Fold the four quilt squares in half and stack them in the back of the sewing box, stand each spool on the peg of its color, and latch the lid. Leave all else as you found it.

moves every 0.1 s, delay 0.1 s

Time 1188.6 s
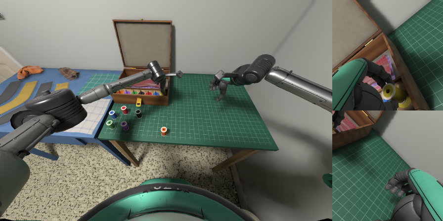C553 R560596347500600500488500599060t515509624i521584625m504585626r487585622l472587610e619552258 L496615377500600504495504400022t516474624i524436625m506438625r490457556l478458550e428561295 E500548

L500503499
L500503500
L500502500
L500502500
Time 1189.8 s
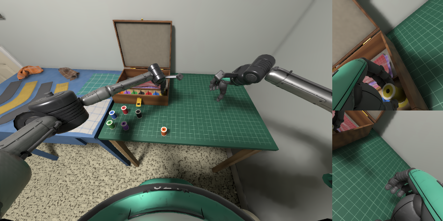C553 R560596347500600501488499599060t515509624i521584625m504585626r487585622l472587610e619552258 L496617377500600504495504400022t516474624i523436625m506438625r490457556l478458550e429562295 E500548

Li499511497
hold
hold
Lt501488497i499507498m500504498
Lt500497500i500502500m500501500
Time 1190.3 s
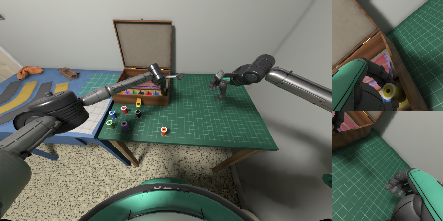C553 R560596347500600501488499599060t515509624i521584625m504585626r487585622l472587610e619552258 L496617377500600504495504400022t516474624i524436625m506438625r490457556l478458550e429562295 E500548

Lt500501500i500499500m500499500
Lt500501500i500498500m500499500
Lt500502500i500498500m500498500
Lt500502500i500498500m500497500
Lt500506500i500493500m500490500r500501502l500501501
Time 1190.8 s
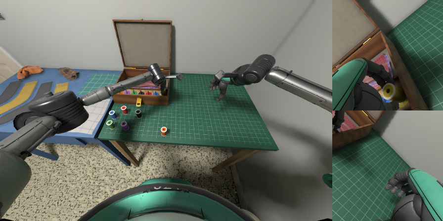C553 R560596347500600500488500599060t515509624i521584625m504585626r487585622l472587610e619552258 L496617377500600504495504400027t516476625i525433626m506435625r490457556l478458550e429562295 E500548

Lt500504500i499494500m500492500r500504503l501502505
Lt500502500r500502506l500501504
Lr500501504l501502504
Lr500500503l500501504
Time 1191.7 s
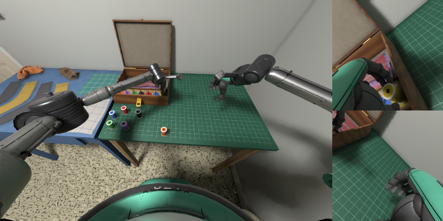C553 R560596347500600501488500599060t515509624i521584625m504585626r487585622l472587610e619552258 L496617377500600504495504400038t515480625i524427626m506427625r490460565l478461559e429562295 E500548

Lr500500502
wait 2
L499496499
L499492499
L500490500
L500491500
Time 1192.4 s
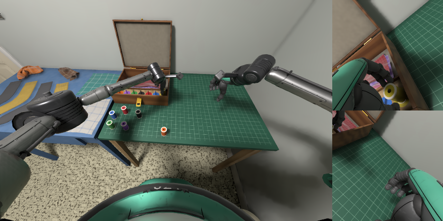C553 R560596347500600500488500599060t515509624i521584625m504585626r487585622l472587610e619552258 L496615376500600504495504400038t515480625i524427626m506427625r490460566l478461559e428562295 E500548

L500491500
L500491500
L500491500
L500491500
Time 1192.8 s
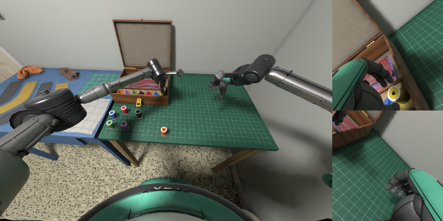C553 R560596347500600500488500599060t515509624i521584625m504585626r487585622l472587610e619552258 L496611377500600504495504400038t515480625i524427626m506427625r490460566l478461559e427560295 E500548

hold
L500498500
hold
hold
L495498497t500504500i500496500m500495500
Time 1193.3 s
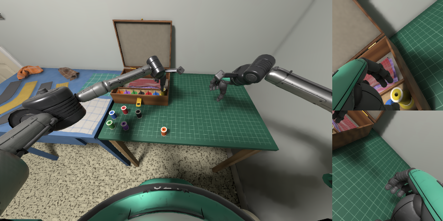C553 R560596347500600500488500599060t515509624i521584625m504585626r487585622l472587610e619552258 L496610377500600504495504400038t515480625i524427626m506427625r490460566l478461559e427560295 E500548

L489496494500501501500
L482494492499502500500
L477493489498503500500m500499500
L472494486498504500500
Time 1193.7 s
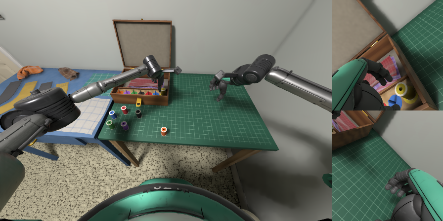C553 R560596347500600500488500599060t515509624i521584625m504585626r487585622l472587610e619552258 L491608375499600504494504400045t515483625i524424626m507423625r490460566l478461559e422560294 E500548

L469496484499505500500e466495486
L468498483499505500500
L467500482499505500500
L467501482499505500500
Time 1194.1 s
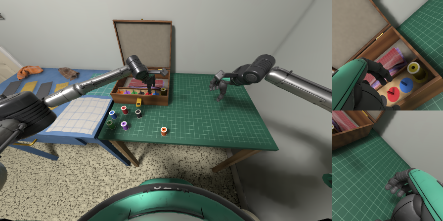C553 R560596347500600501488499599060t515509624i521584625m504585626r487585622l472587610e620552258 L477607367499600502486502401046t515484625i524423626m507422625r490460566l478461559e404558286 E500548

L467502482499505500500
L467502481499505500500
L467503481499505500500
L468503481499505500500
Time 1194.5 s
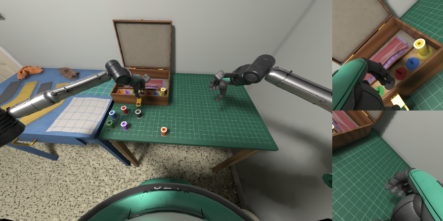C553 R560596347500600500488500599060t515509624i521584625m504585626r487585622l472587610e620552258 L464607360499600502479502402046t515484625i524423626m507422625r490460566l478461559e394557278 E500548

L468503482499505500500
L468504483499505500500e478487475
L468505484499504500500
L468506485499504500500
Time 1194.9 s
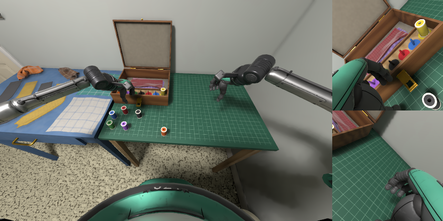C553 R560596347500600500488500599060t515509624i521584625m504585626r487585622l472587610e620552258 L448609351499600501471501404046t515484625i524423626m507422625r490460566l478461559e382551263 E500548

L468507486500504500500
L469511486500504500500
L470515487499504500500
L473516490499503500500
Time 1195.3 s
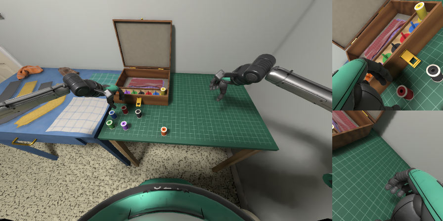C553 R560596347500600501488499599060t515509624i521584625m504585626r487585622l472587610e620552258 L436612346499600501466501406046t515484625i524423626m507422625r490460566l478461559e377548255 E500548

L476515492500503500500
L482513493
L488509495500501500500
L494505497
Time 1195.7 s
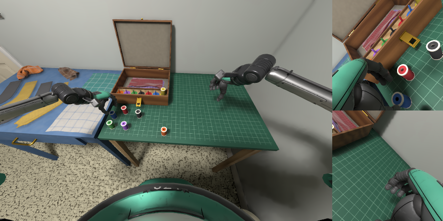C553 R560596346500600500488500599060t515509624i521584625m504585626r487585622l472587610e620552258 L425619342500600501462500407046t515484625i524423626m507422625r490460566l478461559e375546249 E500548

hold
hold
hold
L500501501
L501503501
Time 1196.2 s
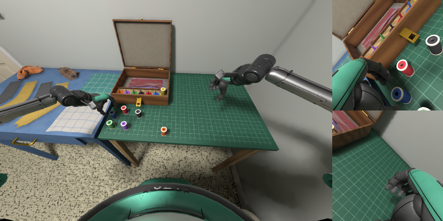C553 R560596346500600500488500599060t515509624i521584625m504585626r487585622l472587610e620552258 L424620341499600500462500408046t515484625i524423626m507422625r490460566l478461559e374546248 E500548

L501506500
L501508500499501499500
L500509501
L500510500500500500500
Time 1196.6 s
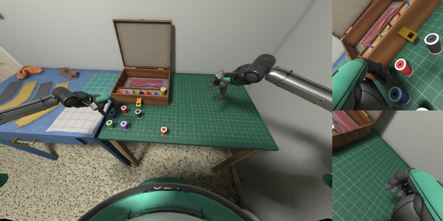C553 R560596347500600501488499599060t515509624i521584625m504585626r487585622l472587610e620552258 L424623342500600500461500408046t515484625i524423626m507422625r490460566l478461559e375547249 E500548

L500510500
L500509500
L500506500
L500504500
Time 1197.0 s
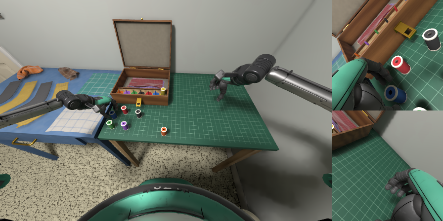C553 R560596347500600501488499599060t515509624i521584625m504585626r487585622l472587610e620552258 L424627342500600500461500408046t515484625i524423626m507422625r490460566l478461559e376549250 E500548

hold
hold
hold
Lt500494500i500506500m500505500
hold
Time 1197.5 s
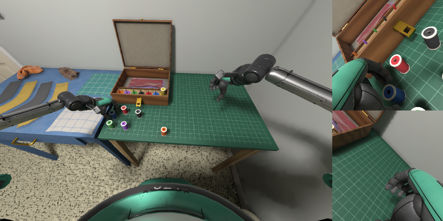C553 R560596347500600501488499599060t515509624i521584625m504585626r487585622l472587610e620552258 L424628342500600500461500408045t515484625i524423626m507423625r490460566l478461559e376549250 E500548

Li500507500m500505500
Lt500495500i500507500m500505500
Lt500496500i500507500m500505500
Lt500495500i500507500m500505500
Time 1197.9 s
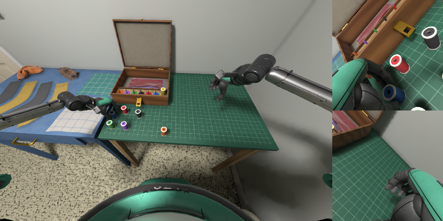C553 R560596346500600501488500599060t515509624i521584625m504585626r487585622l472587610e620552258 L424628342500600500461500408030t516477625i524433626m506430625r490460566l478461559e376549250 E500548

Lt499495500i500507500m500505500
Lt499500500i500502499m500505500
Lm500505500
Lm500505500
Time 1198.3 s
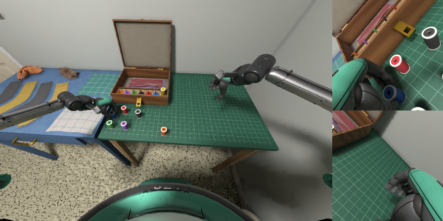C553 R560596347500600501488499599060t515509624i521584625m504585626r487585622l472587610e619552258 L424628342500600500461500408025t514477625i524436626m506436626r490460566l478461559e376549250 E500548

Lt501489498i499507499m500502499r500500499
Lt502482496i499509498m500504498r500500497l501500497
Lt502481495i499510498m499505497
Li498510497r500500497
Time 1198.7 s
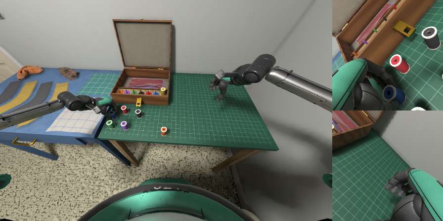C553 R560596347500600501488499599060t515509624i521584625m504585626r487585622l472587610e620552258 L424628342500600500461500408022t514474625i525437626m506436625r490460564l479461557e376549250 E500548

Lr500500497l501499497
Lt502484496m500507497r500500497
Lr500500497
Lr500500497l500500498
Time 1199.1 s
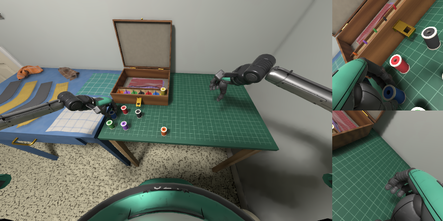C553 R560596347500600501488499599060t515509624i521584625m504585626r487585622l472587610e620552258 L424628342500600500461500408022t514474624i524437626m506436625r490460560l479460554e376549250 E500548

hold
L500498500
L500493500r499499498l500499498
L500487500
L500481500
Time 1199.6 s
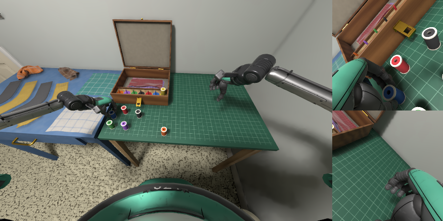C553 R560596346500600500488500599060t515509624i521584625m504585626r487585622l472587610e620552258 L424626342500600500461500408022t514474624i524437626m506436625r490460557l479460552e375548250 E500548

L501476500500499500500r500498499l500499499
L504471502500498500500
L507470504500497500500
L512472507499497500500
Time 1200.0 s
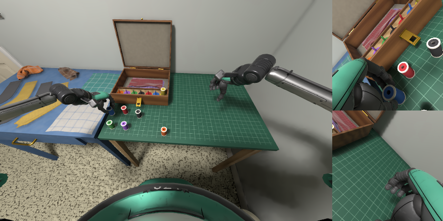C553 R560596347500600501488499599060t515509624i521584625m504585626r487585622l472587610e620552258 L425615343500600500463500407022t514474624i524437626m506436625r490458556l478459551e374545249 E500548

L515478509499497500500
L517484511500496499500e505501514
L519490512500496499500
L521492513500496500500
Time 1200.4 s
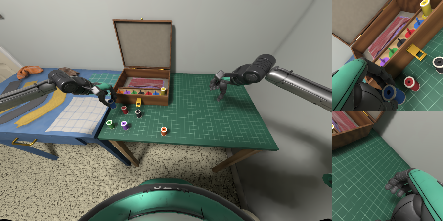C553 R560596347500600501488499599060t515509624i521584625m504585626r487585622l472587610e619552258 L432607347501600500468500405022t514474624i524437626m506436625r490458556l478458551e377546255 E500548

L525494514500497500500
L527494516500497500500
L527495517500496500500
L528496517500496500500
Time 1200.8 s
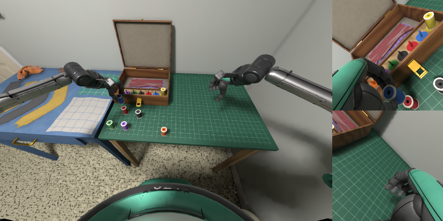C553 R560596347500600501488500599060t515509624i521584625m504585626r487585622l472587610e620552258 L441605352501600499473499404022t514474624i524437626m506436625r490458556l478458551e381549262 E500548

L528498517500497500500
L527499517500497500500
L526499516500496500500e520504523
L526499516500497500500e520502522
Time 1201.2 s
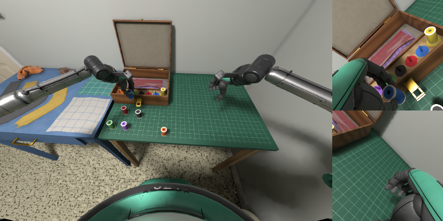C553 R560596347500600501488499599060t515509624i521584625m504585626r487585622l472587610e620552258 L455604360501600498478499402022t514474624i524437626m506436625r490458556l478458551e391554276 E500548

L526499516501497500500
L526501515501497500500
L526500515500497500500
L526500515500497500500
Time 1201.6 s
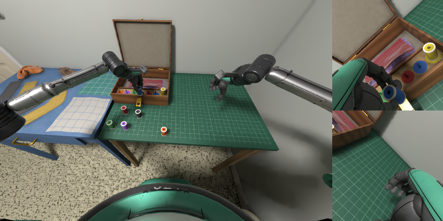C553 R560596346500600501488500599060t515509624i521584625m504585626r487585622l472587610e620552258 L466604367501600499483499401022t514474624i524437626m506436625r490458556l478458551e401555284 E500548

L525501516500497500500t503483496i498511497r500499500
L525501515500497500500
L523503514501497500500t503481495i498512496m500508497
L520506512501498500500t503479494i498513496
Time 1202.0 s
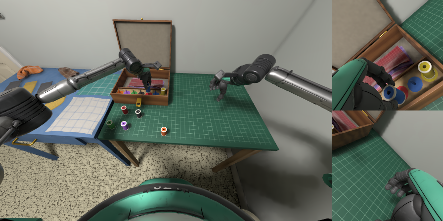C553 R560596347500600501488499599060t515509624i521584625m504585626r487585622l472587610e619552258 L477604374501600498488498401022t514474625i524437626m506437625r490457556l478458551e413556291 E500548

L516507509501498500500t503478493m500509496
L511506507
L506504504
L503502501
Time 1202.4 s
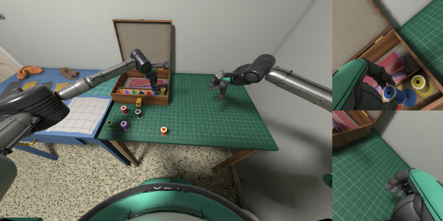C553 R560596347500600501488500599060t515509624i521584625m504585626r487585622l472587610e619552258 L484607378501600499490499401022t514474624i525437626m507437625r490457556l478458551e419557294 E500548

hold
hold
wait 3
L500500500
L500502501
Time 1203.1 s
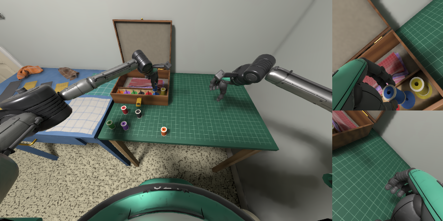C553 R560596347500600500488500599060t515509624i521584625m504585626r487585622l472587610e619552258 L484607378501600499490499401022t514474624i525437626m507437625r490457556l478458551e419558294 E500548

L500503501
L501503500
L501503500
L500505500
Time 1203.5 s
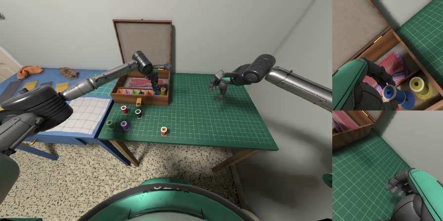C553 R560596347500600500488500599060t515509624i521584625m504585626r487585622l472587610e620552258 L484608378501600499490499401022t514474624i525438626m507437625r490457556l478458551e420558294 E500548

L500499500
hold
L500500500t505478494i497513495
hold
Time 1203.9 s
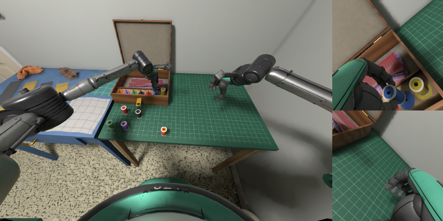C553 R560596346500600500488500599060t515509624i521584625m504585626r487585622l472587610e620552258 L484608379501600499490499401021t514474624i525438626m507436625r490457556l478458551e420558294 E500548

hold
hold
hold
L500499500
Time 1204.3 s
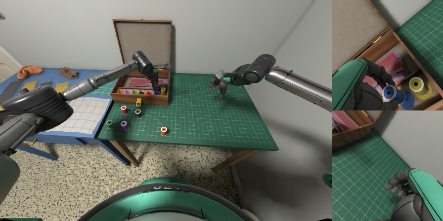C553 R560596347500600501488499599060t515509624i521584625m504585626r487585622l472587610e619552258 L484608378501600499490499401022t515474624i525438626m507437625r490457556l478458551e420558294 E500548

L500498500
L501498499
L501499498
L501500498
L500502499
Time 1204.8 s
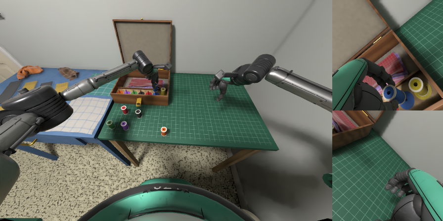C553 R560596347500600501488499599060t515509624i521584625m504585626r487585622l472587610e619552258 L485608378501600499490499401022t515474624i525438626m507437625r490457556l478458551e420558294 E500548

L500504500
L500504500
L500504500
L500504500
